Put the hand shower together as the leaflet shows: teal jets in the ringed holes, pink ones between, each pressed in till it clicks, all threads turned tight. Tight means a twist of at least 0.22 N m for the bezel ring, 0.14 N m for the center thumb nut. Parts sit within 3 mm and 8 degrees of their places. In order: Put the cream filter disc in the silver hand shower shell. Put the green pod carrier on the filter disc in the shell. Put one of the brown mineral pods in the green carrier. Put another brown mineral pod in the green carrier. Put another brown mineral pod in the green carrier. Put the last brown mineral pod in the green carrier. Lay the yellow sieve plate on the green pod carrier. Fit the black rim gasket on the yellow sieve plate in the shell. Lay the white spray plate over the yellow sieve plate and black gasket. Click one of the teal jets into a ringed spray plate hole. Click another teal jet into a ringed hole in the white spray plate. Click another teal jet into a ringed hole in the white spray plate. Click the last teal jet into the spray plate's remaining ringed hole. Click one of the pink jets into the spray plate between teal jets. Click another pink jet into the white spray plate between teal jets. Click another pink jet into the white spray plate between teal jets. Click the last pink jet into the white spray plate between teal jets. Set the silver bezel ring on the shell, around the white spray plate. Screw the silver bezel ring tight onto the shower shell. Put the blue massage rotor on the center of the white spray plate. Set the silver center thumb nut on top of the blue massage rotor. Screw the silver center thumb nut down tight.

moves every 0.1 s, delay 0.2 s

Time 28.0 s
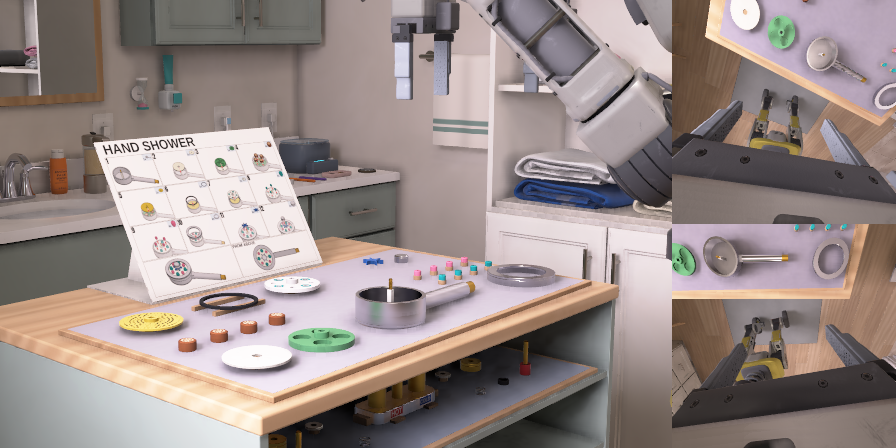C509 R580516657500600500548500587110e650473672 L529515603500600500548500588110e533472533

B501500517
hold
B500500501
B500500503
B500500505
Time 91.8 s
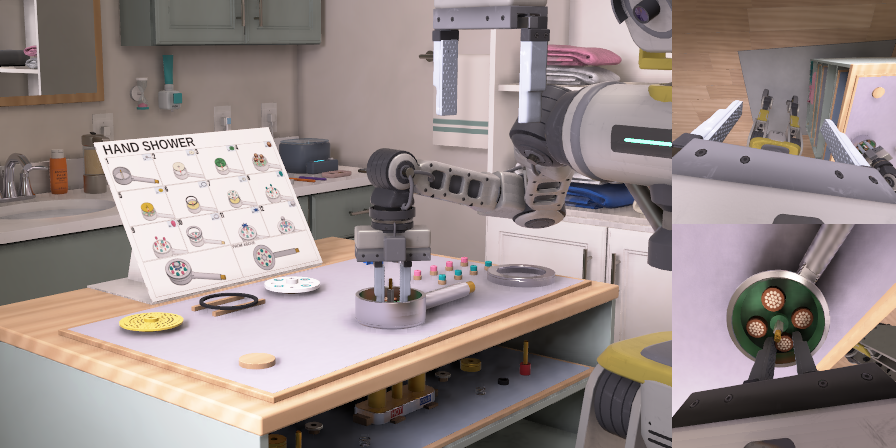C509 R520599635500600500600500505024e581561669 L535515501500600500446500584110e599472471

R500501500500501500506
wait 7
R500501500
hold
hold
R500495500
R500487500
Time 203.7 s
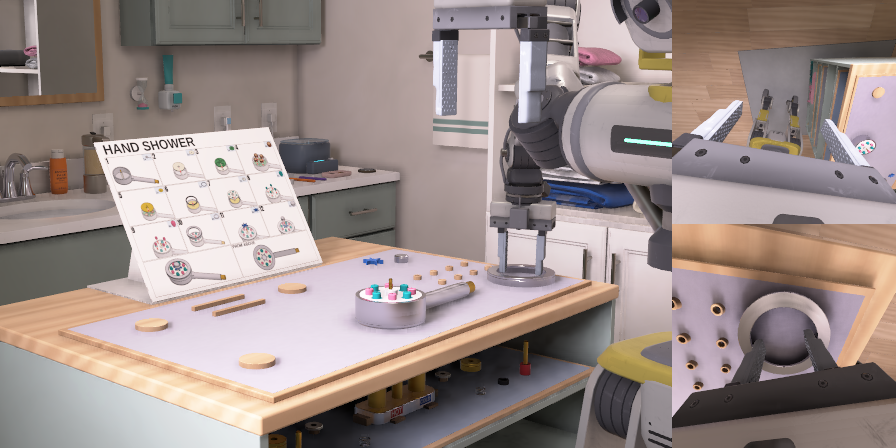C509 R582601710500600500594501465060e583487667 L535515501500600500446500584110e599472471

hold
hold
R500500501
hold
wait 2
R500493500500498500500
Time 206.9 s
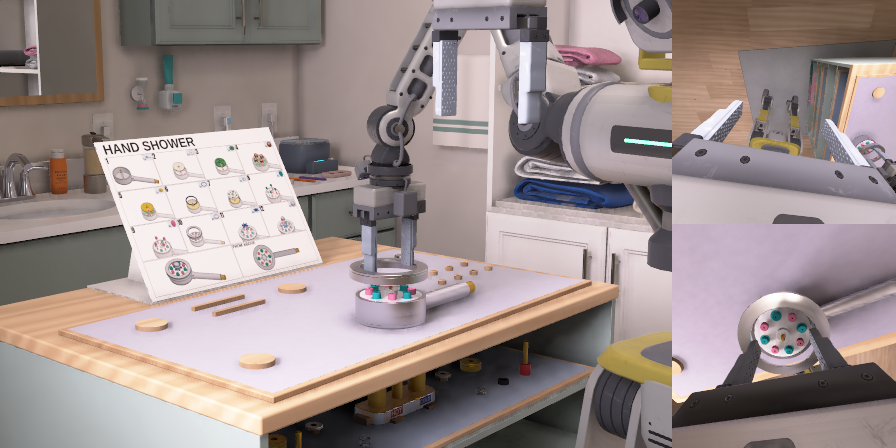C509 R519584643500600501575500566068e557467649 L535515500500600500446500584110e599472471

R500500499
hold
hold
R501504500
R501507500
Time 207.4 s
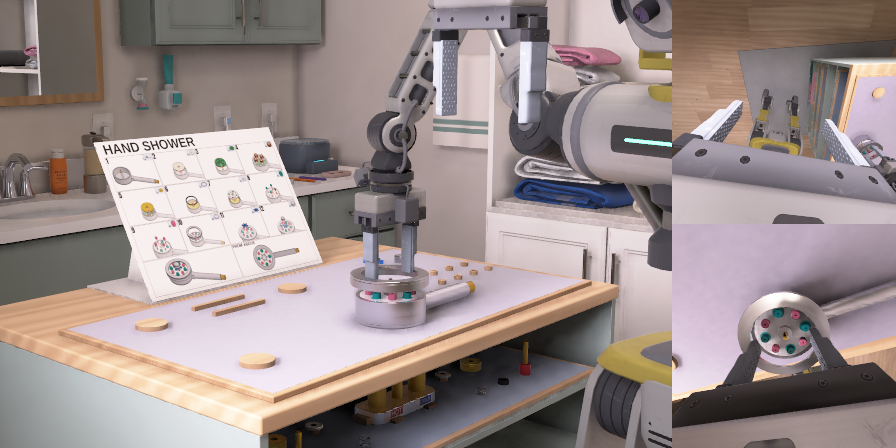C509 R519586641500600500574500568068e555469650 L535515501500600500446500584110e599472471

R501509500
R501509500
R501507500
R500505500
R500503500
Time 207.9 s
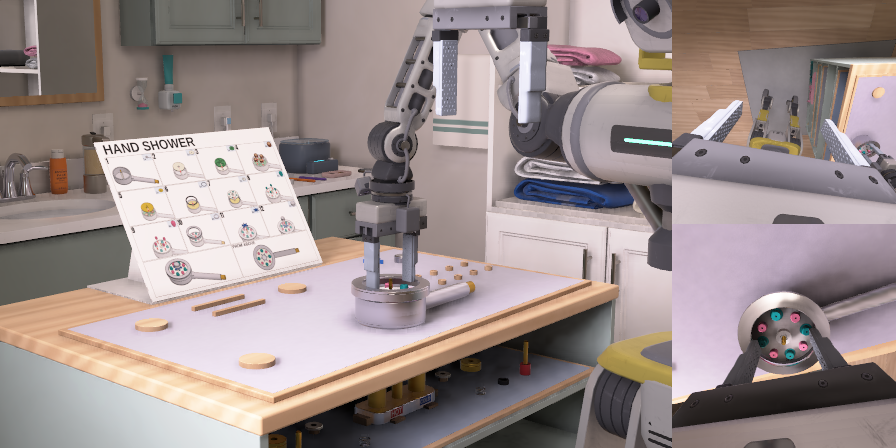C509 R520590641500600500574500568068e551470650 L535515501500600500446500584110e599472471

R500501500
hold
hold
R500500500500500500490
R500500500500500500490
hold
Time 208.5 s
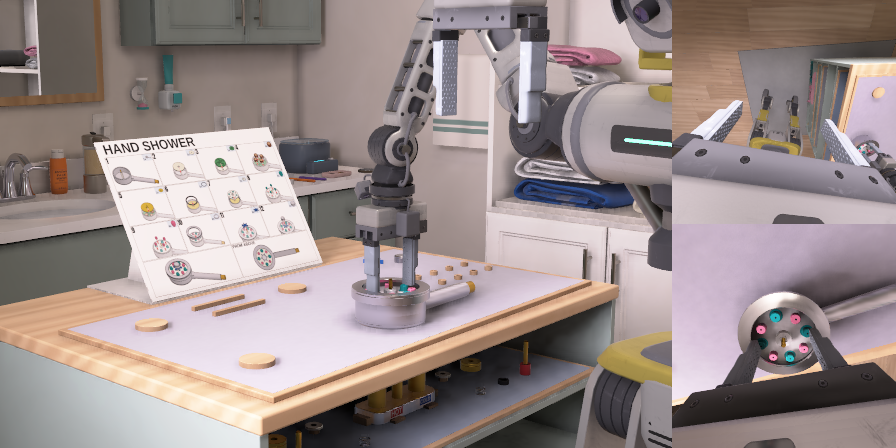C509 R520591641500600500574500568068e549471650 L535515501500600500446500584110e599472471

hold
hold
hold
R500498500500493500505
R500496500500485500514
R500496500500474500500
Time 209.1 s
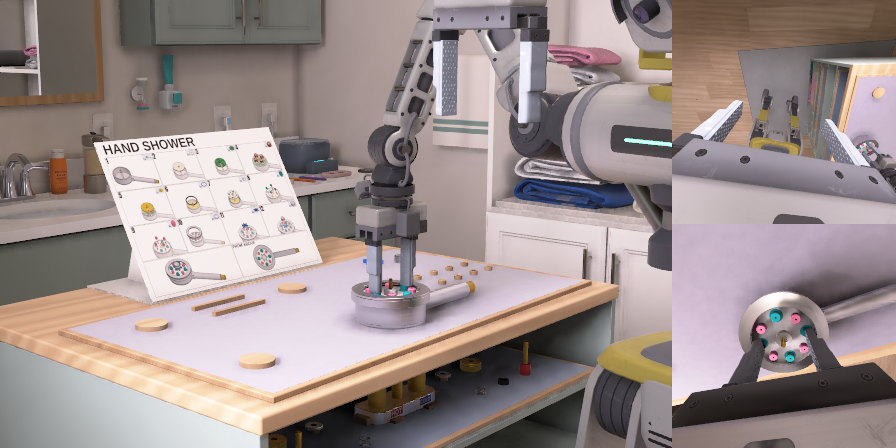C509 R520591641500600500573500568063e549471650 L535515501500600500446500584110e599472471

R500498500500464500509
R499499500500458500500
R499499500500457500510
R500499500500457500500e514512515
R500499500500459500505
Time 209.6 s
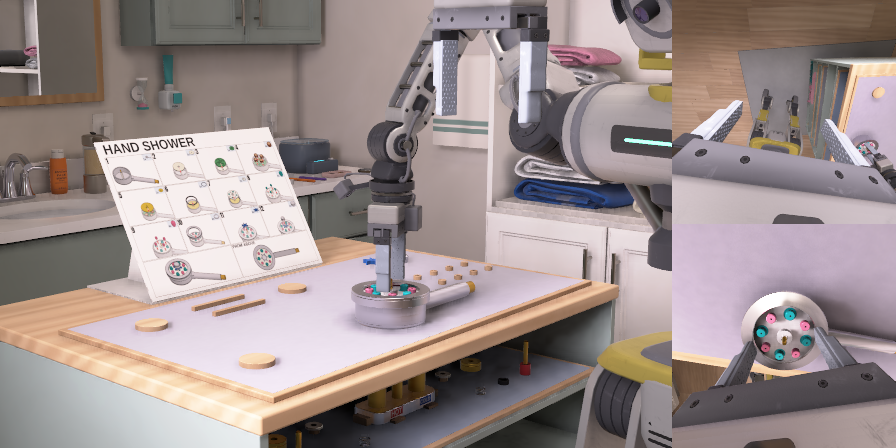C509 R519590641500600500521500598091e556474656 L535515501500600500446500584110e599472471

R500499500500465500500e512512513
R500499501501474500500e513514514
R500500500501486500500
R500500500500495500500
R500500500
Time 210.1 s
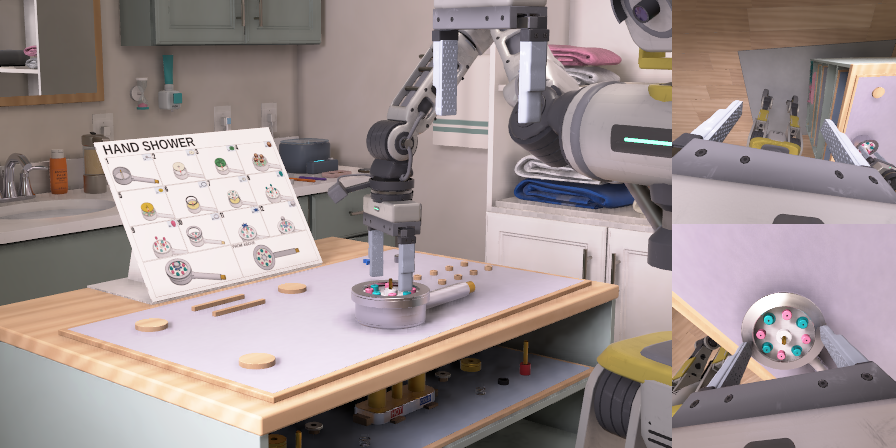C509 R519589642499600500460500592096e563480663 L535515501500600500446500584110e599472471

hold
hold
R500504500
R500507500
R500509500
R500508500500503500500
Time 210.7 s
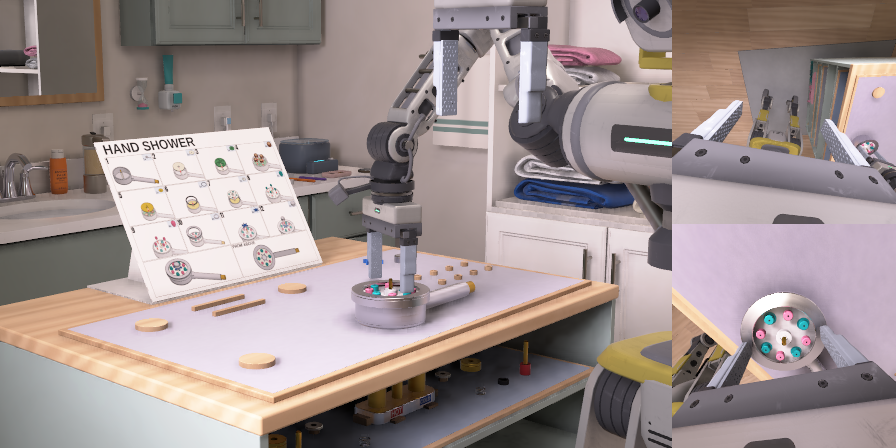C509 R519590642500600500459500591096e563481664 L535515501500600500446500584110e599472471

R500506500500515500500
R500506500500529499500
R500506500500542499500
R500506500500550500500
R500506500500554500500
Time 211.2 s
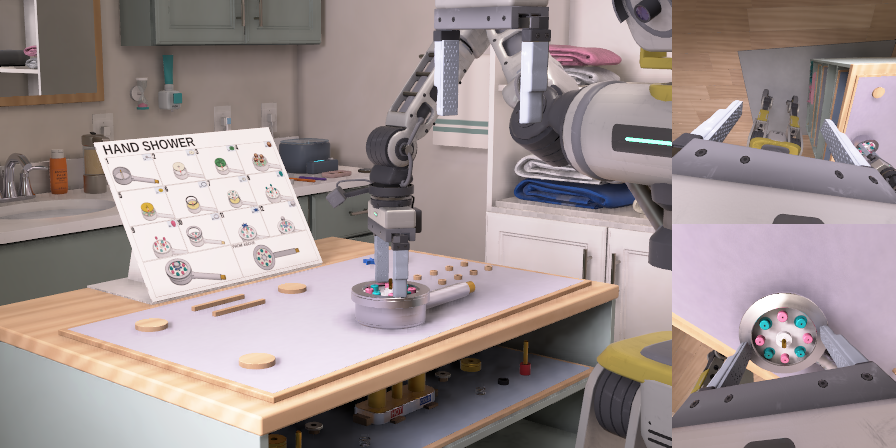C509 R519591642500600500487500599096e560482664 L535515500500600500446500584110e599472471

R500506500500555500500
R500506500500555500500
R500506500500554500500
R500506500499554500500
R500506500499555500500
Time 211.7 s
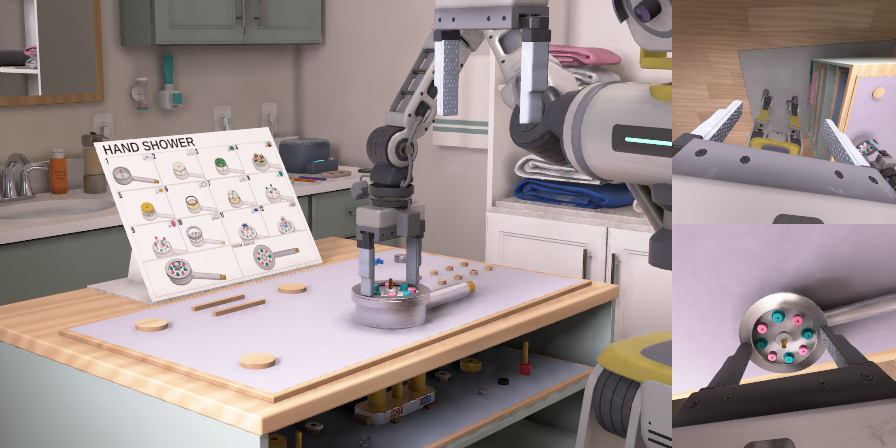C509 R519591642500600500576500566096e558478661 L535515500500600500446500584110e599472471

R500506500500555500500
R500506500500554500500
R500506500500554500500
R500506500500555500500
R500506500500555500500
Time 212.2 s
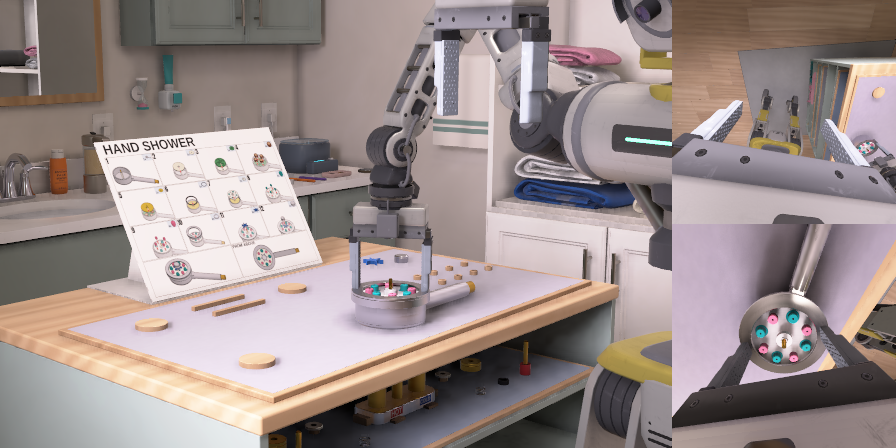C509 R519591642500600500596500472096e553475656 L535515500500600500446500584110e599472471

R500506500500554500500
R500506500500554500500
R500505500500554500500
R500505500500555500500
R500505500500555500500
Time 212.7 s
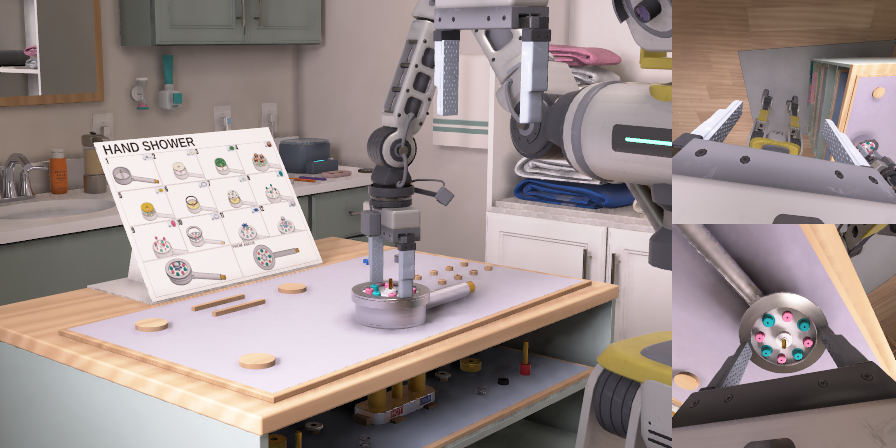C509 R519592642500600500528500404096e547470648 L535515500500600500446500584110e599472471

R500505500500554500500
R500505500500554500500
R500505500500555500500
R500505500500555500500
R500505500500554500500
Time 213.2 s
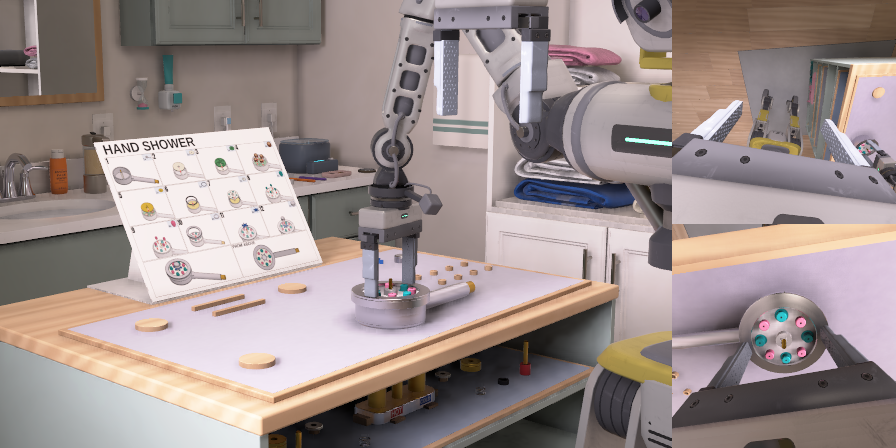C509 R519592642500600500434500425096e540468639 L535515500500600500446500584110e599472471

R500505500500554500500
R500505500500554500500
R500505500500554500500e494503497
R500505500500555500500e497503501
R500505500500555500500e497503502
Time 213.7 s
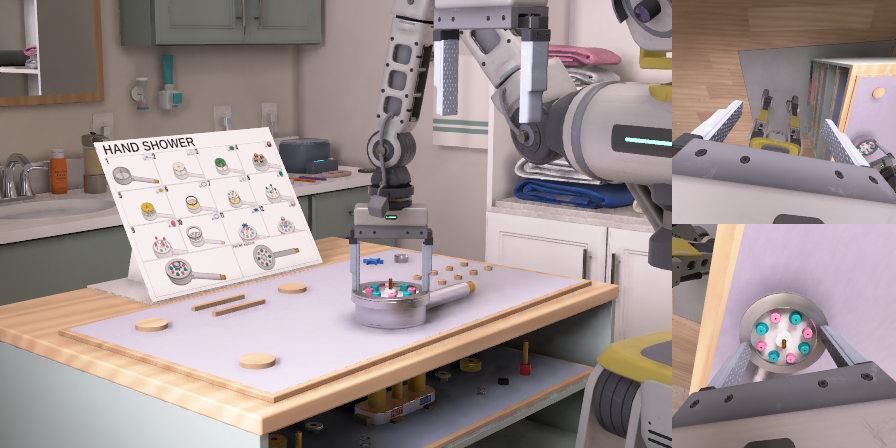C509 R519592642500600500401500515096e535467633 L535515500500600500446500584110e599472471

R500505500500554500500e496503501
R500505500500553500500e496503501
R500505500500547500500e496503501
R500505500500538500500e497503502
R500504500500522500500e497503502
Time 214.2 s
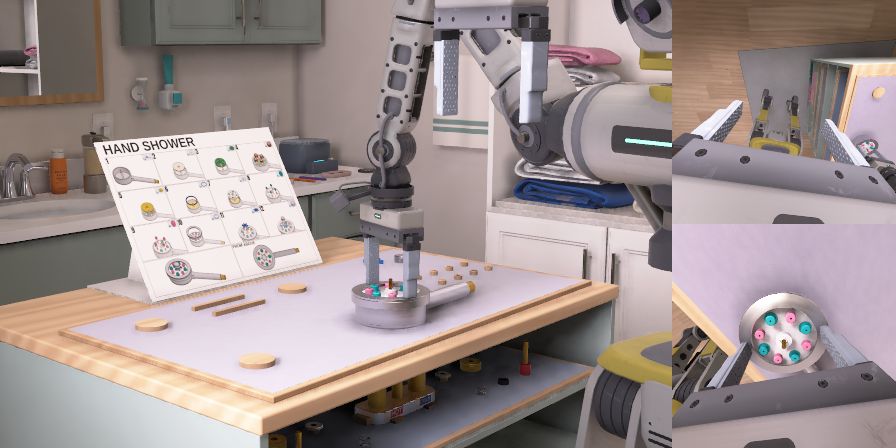C509 R520592642500600500458500591096e535467633 L535515500500600500446500584110e599472471

hold
hold
hold
R500501499e505501507
R500498499500498500500e513499512
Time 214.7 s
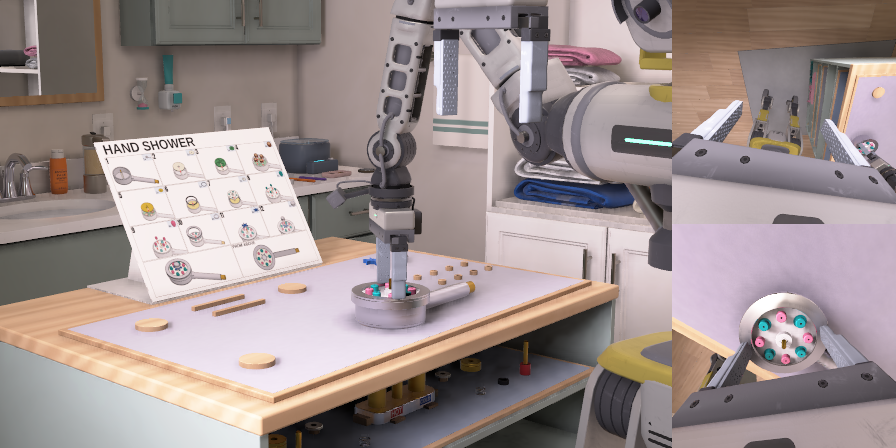C509 R520592642500600500483500599096e535467633 L535515500500600500446500584110e599472471

R500497500500486500500e510499509
R500498501500472500500
R500500500500459500500
R500500500500450500500e510502513
R500500500500447500500
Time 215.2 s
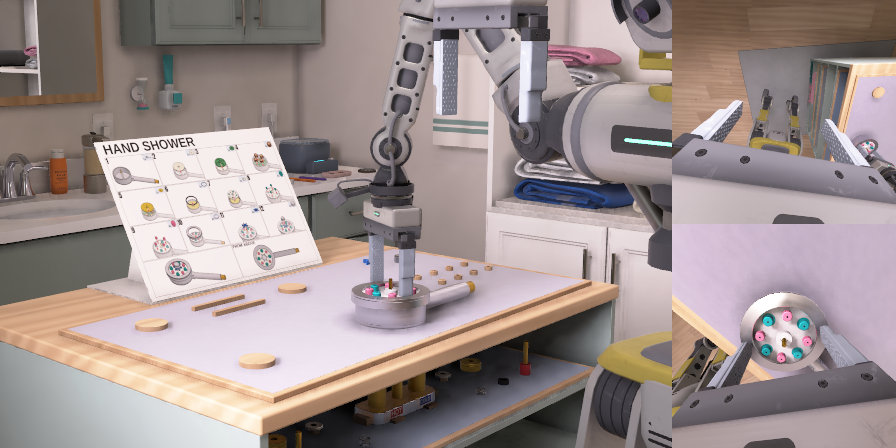C509 R520591641500600500456500590096e539467637 L535515501500600500446500584110e599472471

R500500500500447500500
R500500500500447500500e514506518
R500500500500447500500
R500500500500447501500
R500500500500447500500
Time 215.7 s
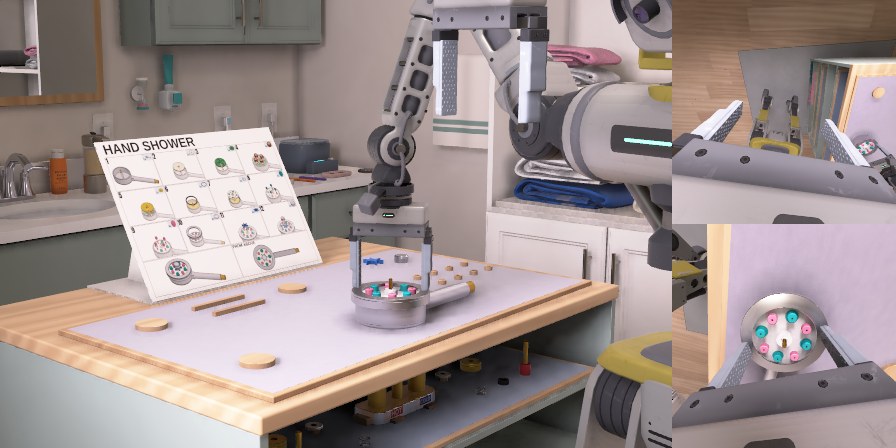C509 R520591641500600500401500512096e546469645 L535515501500600500446500584110e599472471

R500500500500447500500
R500501500500447500500
R500501500500447500500
R500500500500447500500
R500500500500447500500
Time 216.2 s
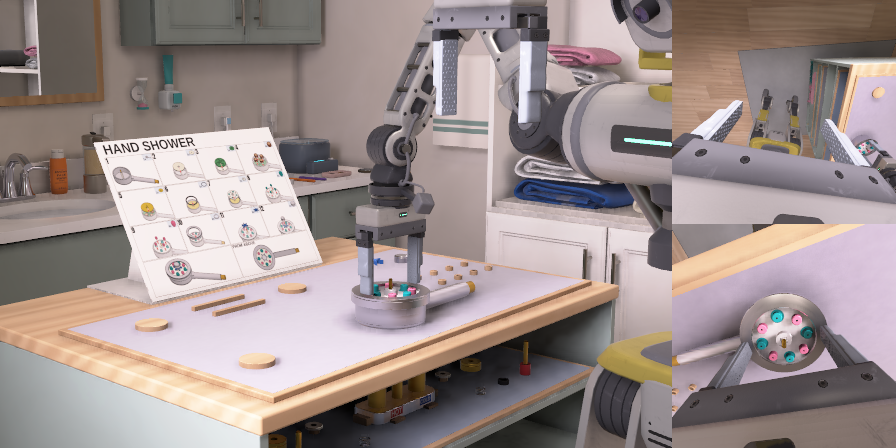C509 R520591641500600500436500423096e553474655 L535515501500600500446500584110e599472471

R500500500500446500500
R500500500500446500500
R500500500500447500500
R500500500500447500500
R500500500500446500500
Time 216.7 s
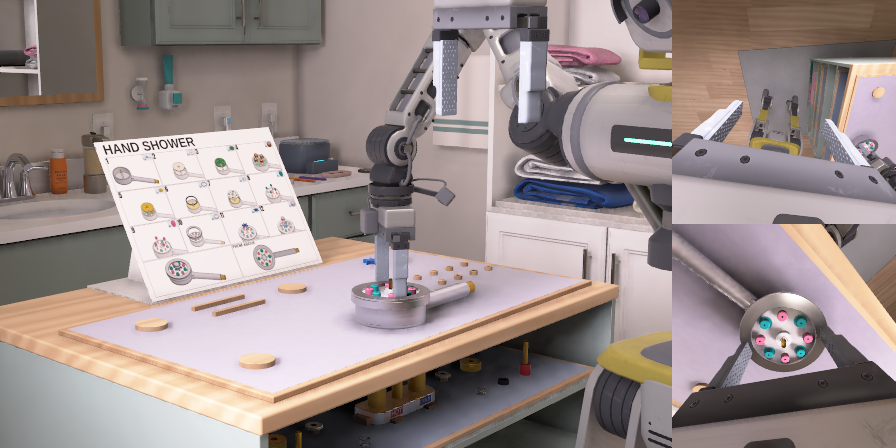C509 R520591642500600500530500405096e558478661 L535515501500600500446500584110e599472471

R500500500500446500500e508509508
R500500500500447500500
R500500500500447500500
R500500500500446500500
R500500500499446500500
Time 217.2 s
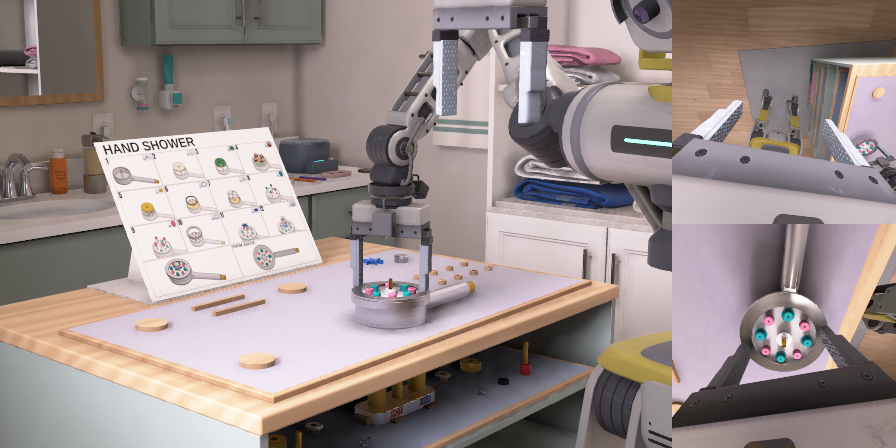C509 R519591642500600500596500473096e562483664 L535515501500600500446500584110e599472471

R500500500500446500500
R500500500500447500500
R500501500500447500500
R500500500500446500500
R500500500500446500500
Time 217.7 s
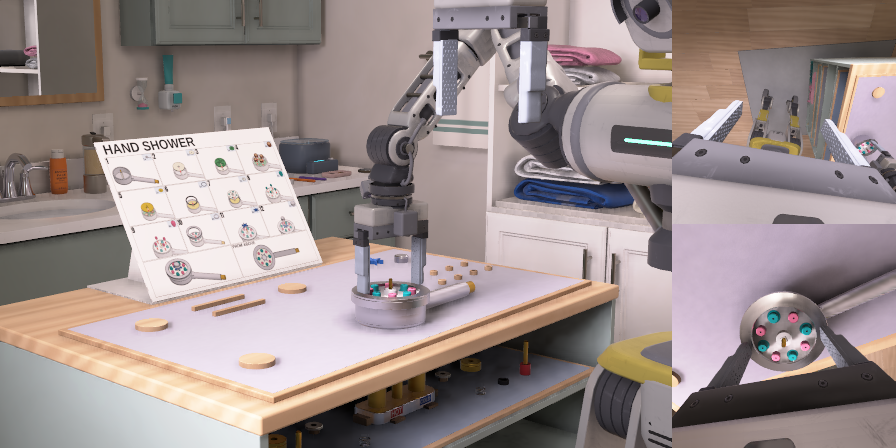C509 R519591641500600500575500567096e564485667 L535515501500600500446500584110e599472471

R500500500500446500500
R500500500500448500500
R500500500500454500500
R500500500500464500500e503505503
R500500500500479500500
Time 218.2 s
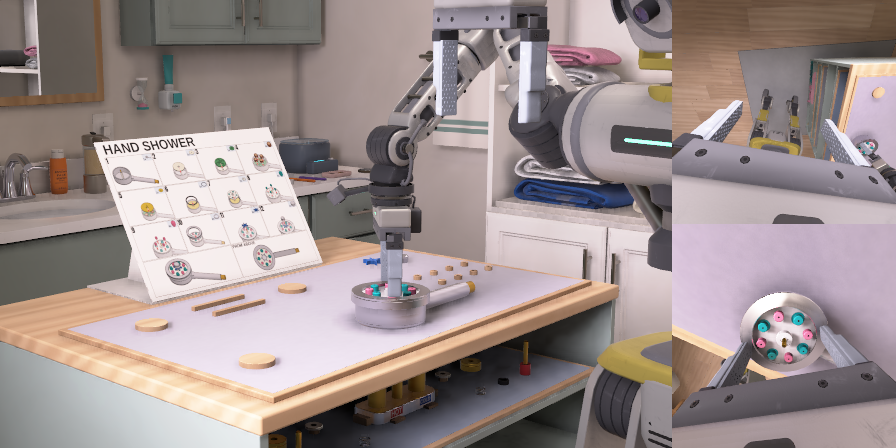C509 R520591641500600500486500599096e566487668 L535515501500600500446500584110e599472471

hold
hold
hold
R500503500
R500506500
R500507500
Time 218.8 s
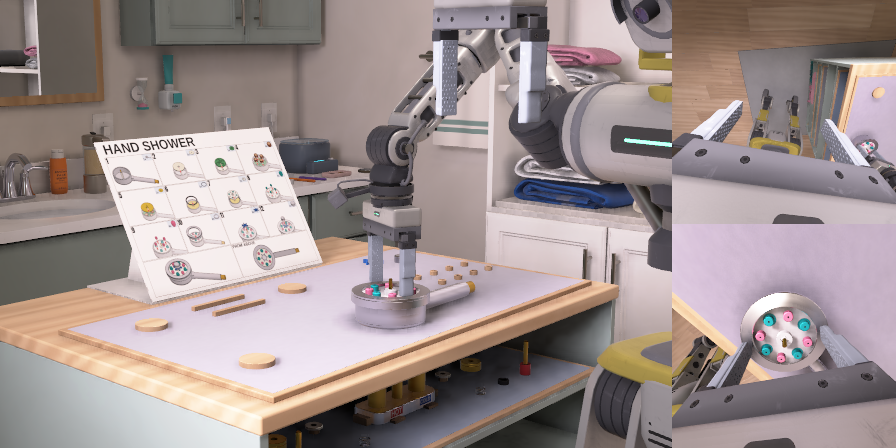C509 R520591641500600500461500592096e566489669 L535515501500600500446500584110e599472471

R500508500500502500500
R500509500500515500500
R500509500500530500500
R500509500500543500500
R500509500500552499500
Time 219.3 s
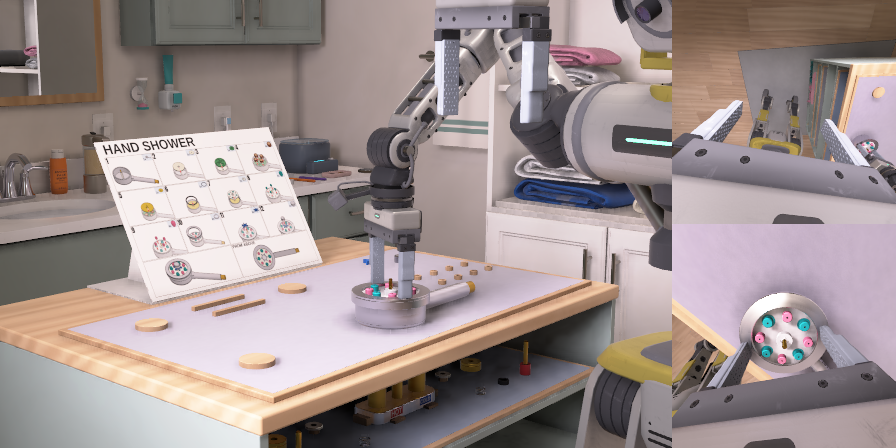C509 R520592641500600500469500595096e565489669 L535515500500600500446500584110e599472471

R500509500500556499500e494503501
R500509500500556500500e495503501
R501509500500556500500e494501500
R501509500499556500500e493500499
R501509500499557500500e493500499
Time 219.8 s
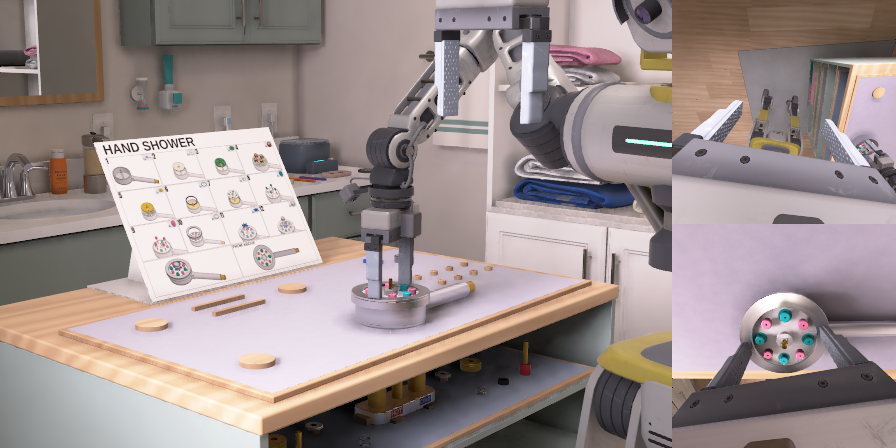C509 R519592641500600500557500582096e565488668 L535515500500600500445500584110e599472471

R501508500499557500500e493502499
R501508500499556500500
R501508500499556500500
R501508500500556500500
R501508500500556500500
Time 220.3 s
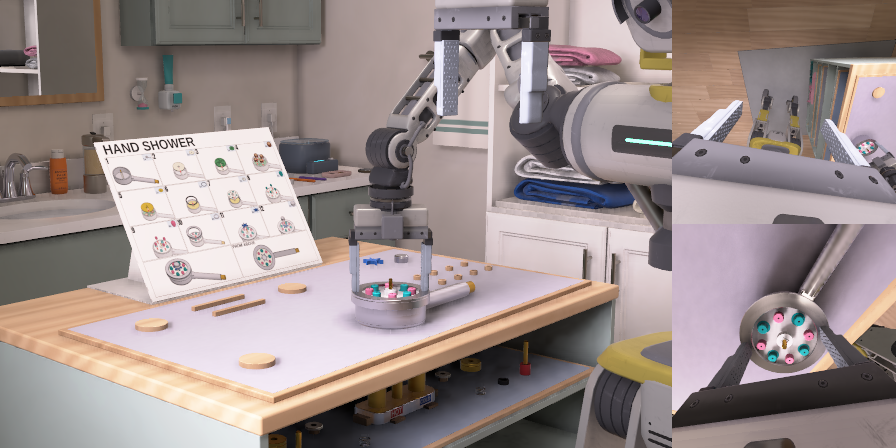C509 R519592642500600500600500493096e564487667 L535515500500600500446500584110e599472471

R501508499500557500500e494501500
R501508499500557500500
R501508499500556500500
R501508499500556500500
R501508499500556500500
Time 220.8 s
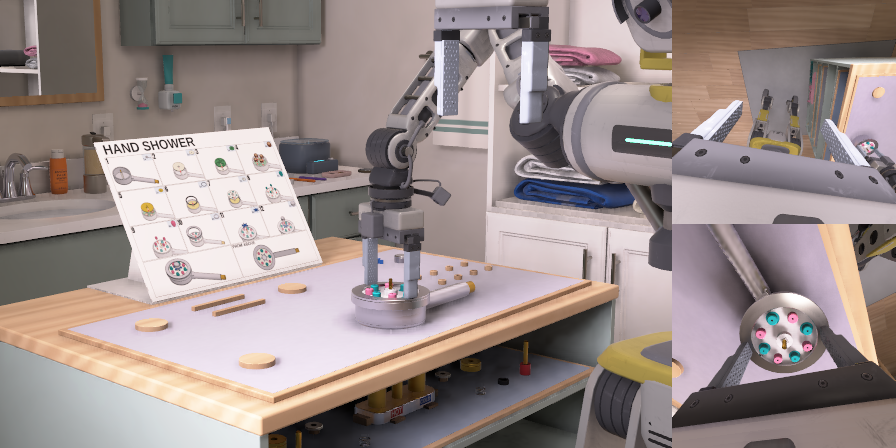C509 R519592642500600500544500410096e562485666 L535515501500600500446500584110e599472471

R501508499500556500500
R500508499500556500500e492500499
R500508499500556500500
R500508499499557500500
R500508499499557500500
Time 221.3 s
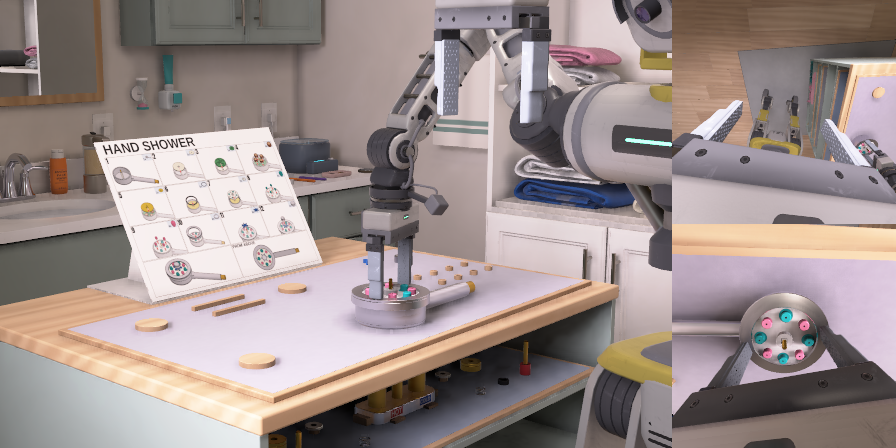C509 R519592642500600500446500416096e561483664 L535515500500600500446500584110e599472471

R500508499499556500500
R500507499499556500500
R500507499499556500500e490499496
R500507500500554500500e490499497
R500507500500541500500
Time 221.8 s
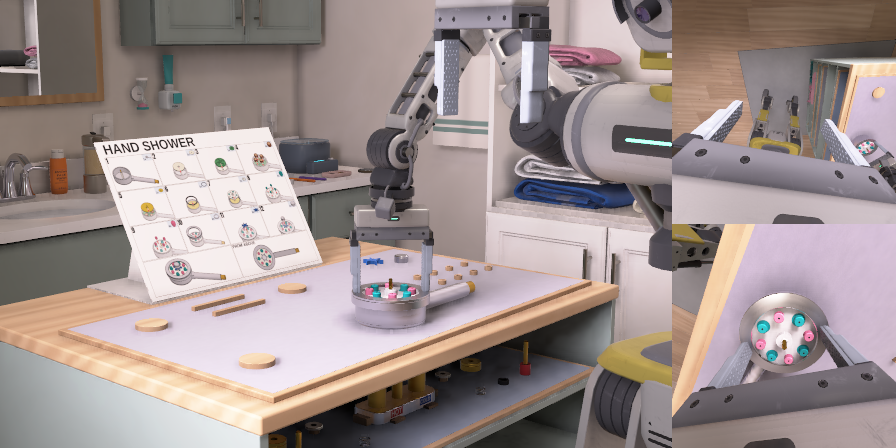C509 R520592642500600500400500504096e558480662 L535515500500600500446500584110e599472471

R500507500500527500500
R500507500500520500500
R500507500500518500500
R500507500500519500500e478489481
R500507500500520500500e464480465
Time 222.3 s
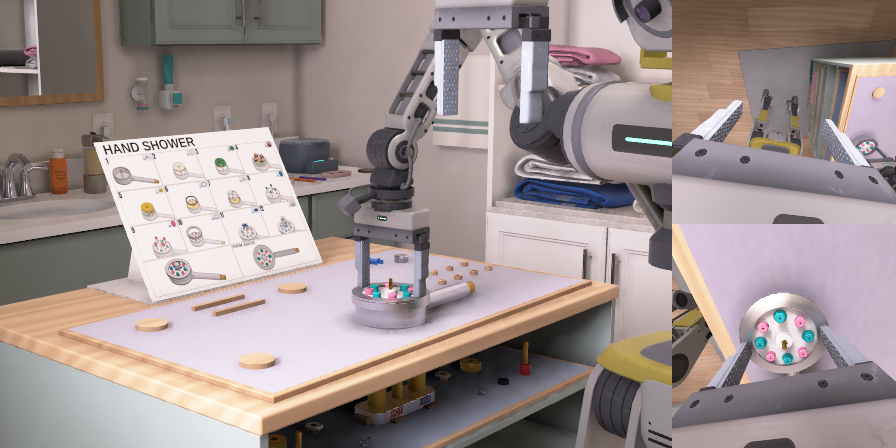C509 R520592642500600500424500565096e556478660 L535515500500600500446500584110e599472471

R500507500500525500500e458481458
R500507500500532500500e460487461
R500507502500526500500e472495474
hold
R499507502500505500500
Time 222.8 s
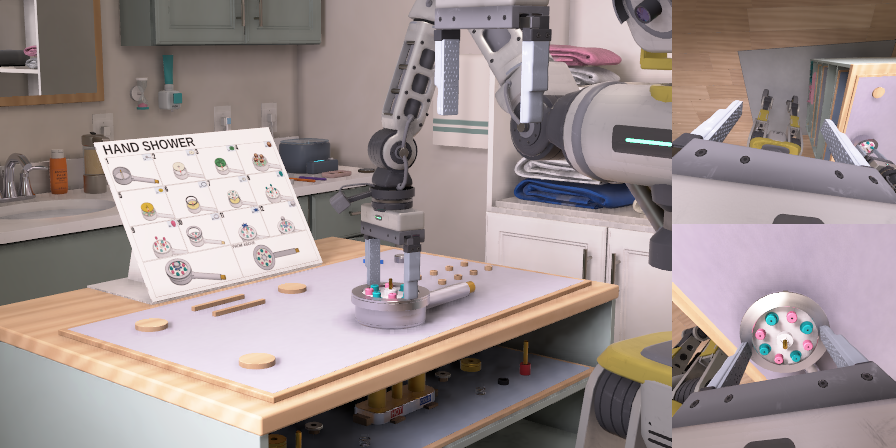C509 R520592641500600500456500590096e543470645 L535515500500600500446500584110e599472471

R499507501500503500500
hold
R499502501500502500500
R499495502500499500500e504495496
R500487502500483500500e514492499
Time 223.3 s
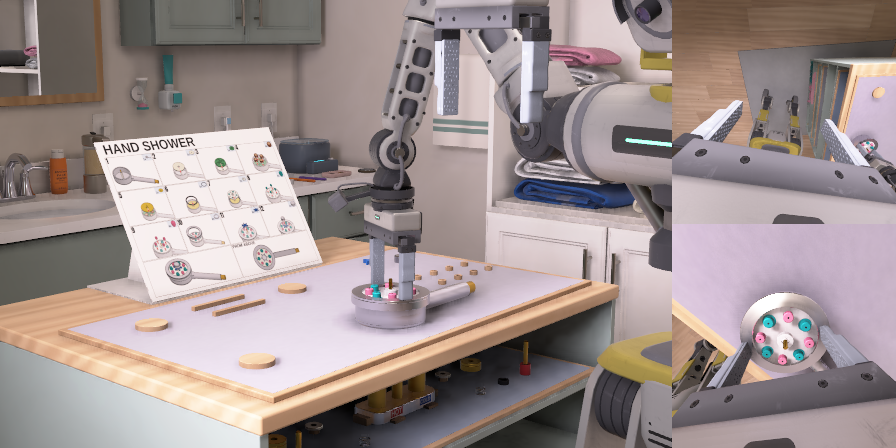C509 R520592641500600500464500593096e542469642 L535515500500600500446500584110e599472471

R501481500500464499497e527492508
R501481501501454499500e532497515
R500485504501452499496
R499488507501455500500e533510524
R499490511501461500496e536517530
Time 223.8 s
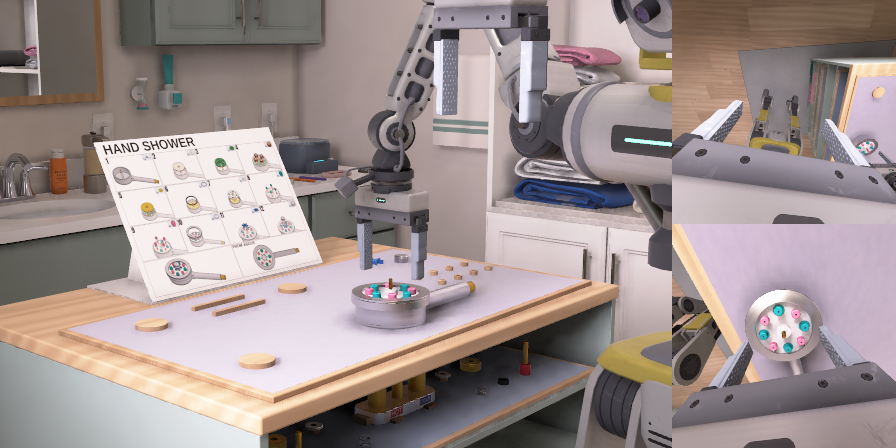C509 R520585642501600501421500562091e552466645 L535515501500600500446500584110e599472471

R500494524502475499500e529518525
R500498540503490499496
R499500550503498499500
R499500554503500499496
R499500555503501499500
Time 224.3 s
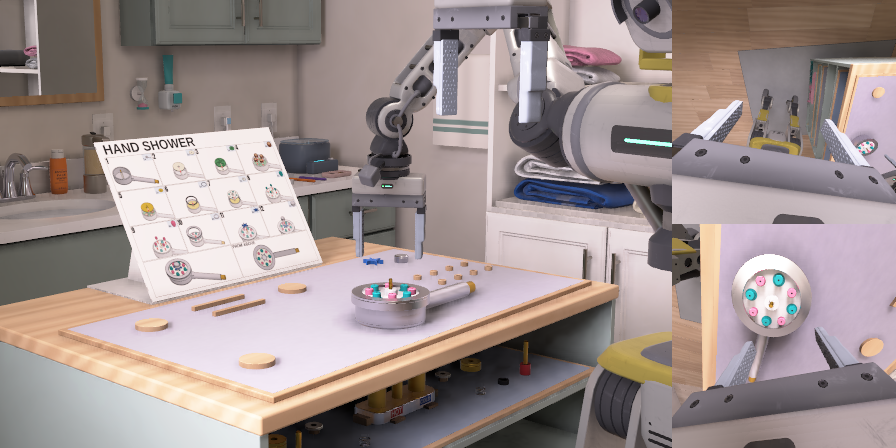C509 R519581655501600504402500518083e567473657 L535515501500600500446500584110e599472471

R499500555503501500496
R499500555504500500500e504515512
R499500555504500500496
R499500555504500499500
R499500555504500499496
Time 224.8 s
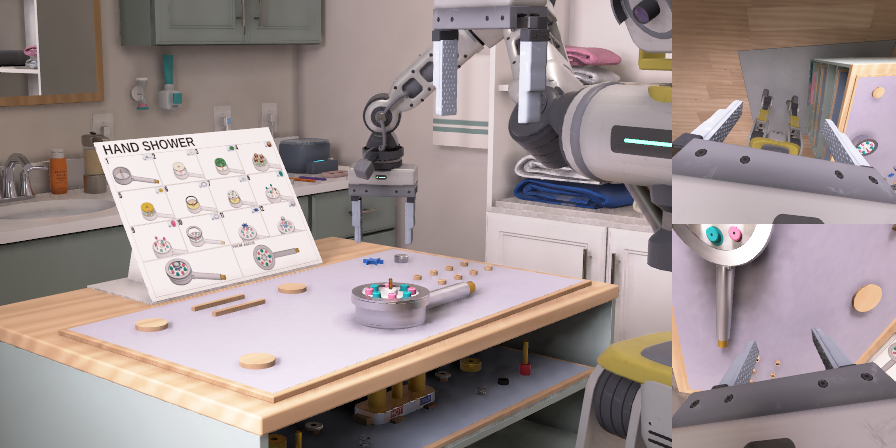C509 R518581685502600510402500519071e571480663 L535515501500600500446500584110e599472471

R499501555
R499501555503500500497
R499502555503500500500
R499503555503500500495e488529513
R499507555504500500500e484534513
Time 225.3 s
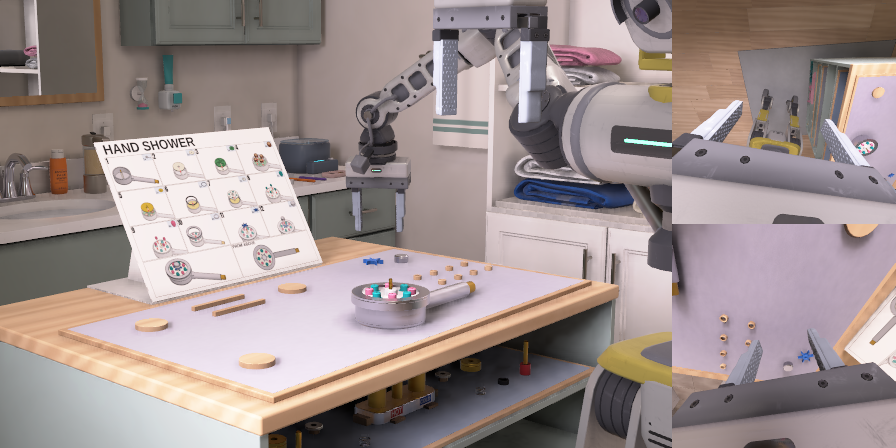C509 R518581715503599514402500519064e568490670 L535515501500600500446500584110e599472471

R499512554504500499493e477540511
R499520547505500499500
R499528538505500499500
R498526524505500499500
R497520510
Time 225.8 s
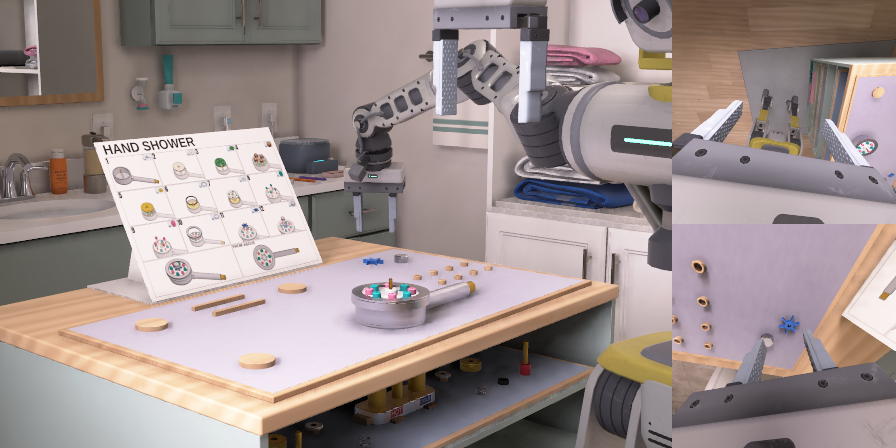C509 R518588742504598520402500519052e558509676 L535515501500600500446500584110e599472471

R500512502
R500505500
hold
hold
R499505500500502501500
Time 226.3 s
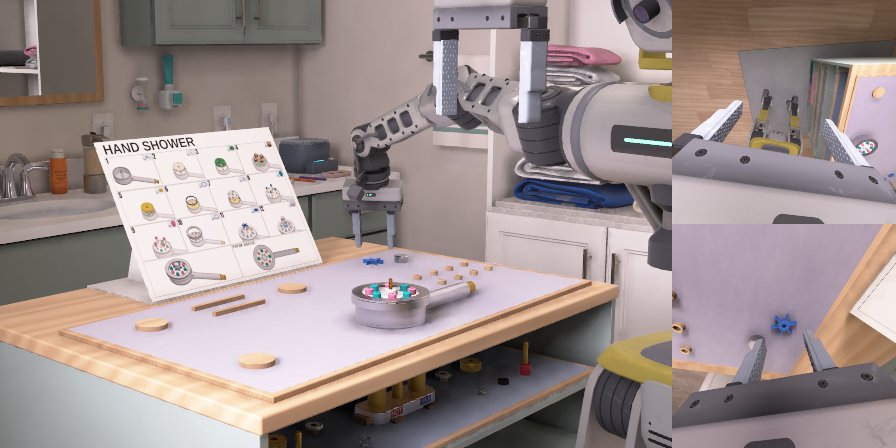C509 R517596746505597523402500519052e552520676 L535515501500600500446500584110e599472471

R499509499501503501500
R499512499501503500500
R499513500500503500500
R498512500
R499509500500501500500
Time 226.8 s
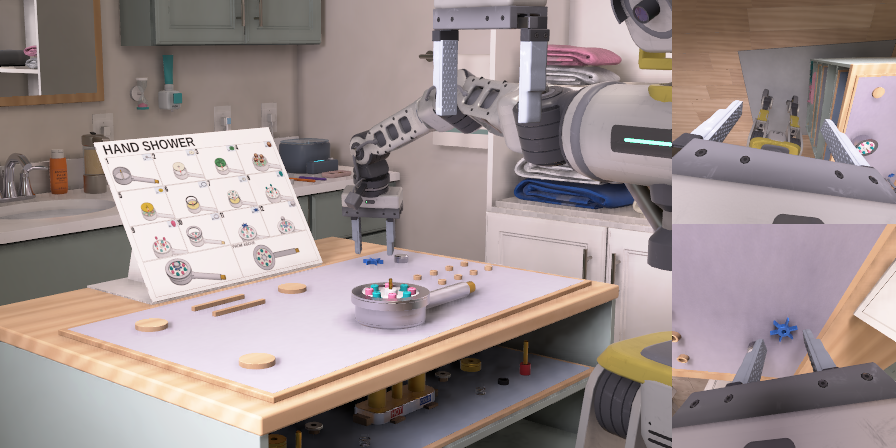C509 R517600746505597524403500522052e551521676 L535515501500600500446500584110e599472471

hold
hold
hold
R500500500500500500482
hold
hold
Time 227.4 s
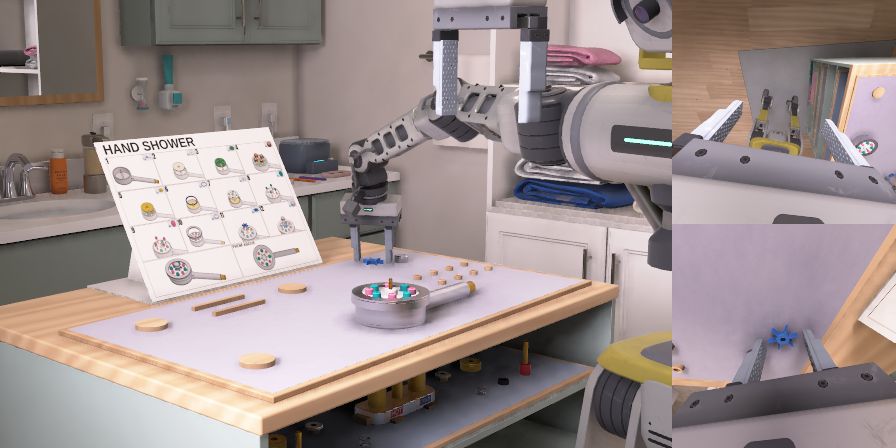C509 R517603746505597524403499524052e549525675 L535515501500600500446500584110e599472471

hold
hold
R500500500500500500492
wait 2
R500494499
R501486498
R501474495
R499465490
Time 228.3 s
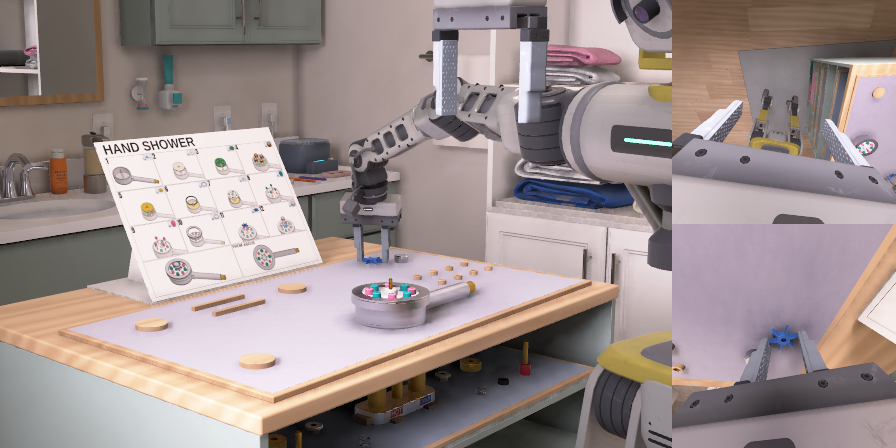C509 R516602746505597524403499524039e549524675 L535515501500600500446500584110e599472471

R495464478
R492468465e519457495
R489477456499499500500e517461492
R489488451e512467490
R491497448e507471489
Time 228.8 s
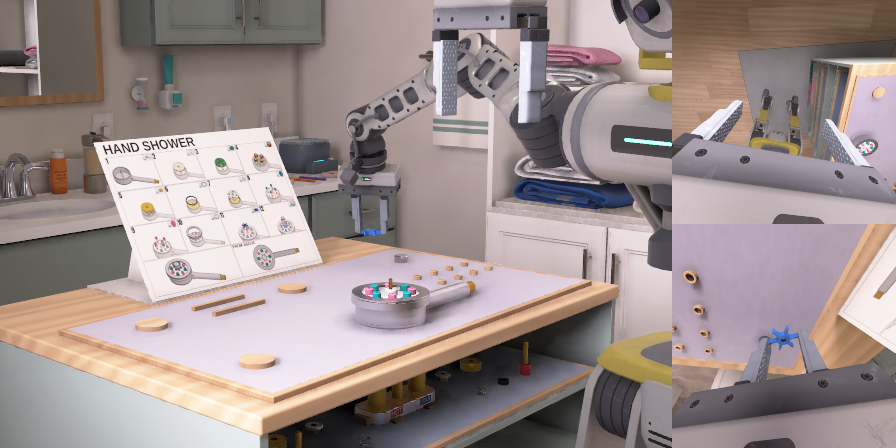C509 R515585737505597524403499524039e557504674 L535515501500600500446500584110e599472471

R493500447e505474488
R496501447e503477488
R498501447e502479488
R501501447499499500500e501480487
R503501447e500481487
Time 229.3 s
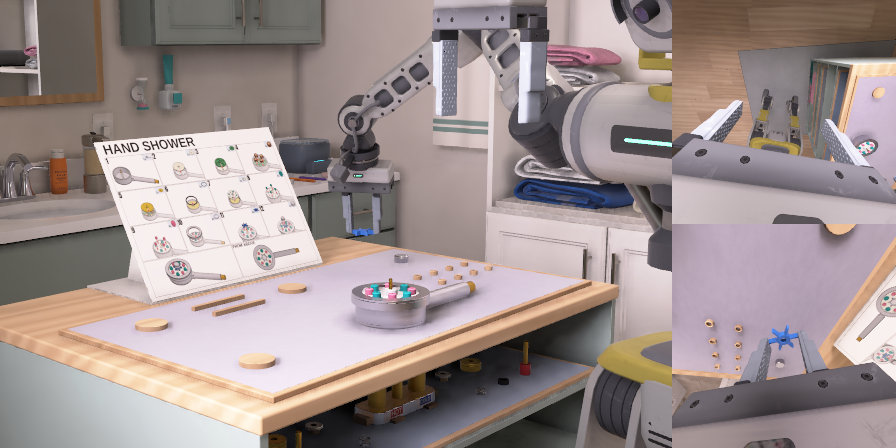C509 R511582709505597524403499523039e561488668 L535515501500600500446500584110e599472471

R505501447e499482487
R506500447e498484487
R507500448e497485487
R509500448e495487487
R509501448e493489488
